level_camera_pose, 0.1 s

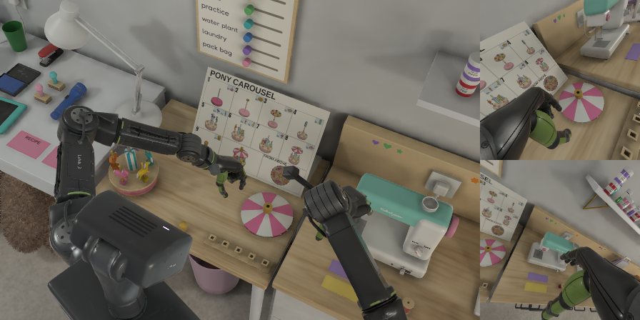R 243 968 604, 0 100 0, 72 0 70, 96, tips 15 -12 123, 21 106 124, 4 106 125, -13 107 122, -28 104 102. L 16 1258 885, 15 95 -27, -84 -3 -55, 25, tips 15 -19 124, 15 -75 126, 6 -43 74, -10 -40 66, -21 -39 60. Base. Camera 1329, 2 78 62, 100 -3 0
R561742401500600500572500570096t500500500i500500500m500500500r500500500l500500500 L504814471515595473416497445025t500500500i500500500m500500500r500500500l500500500 B500500500

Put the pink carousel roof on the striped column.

L518817471514594469409499458025
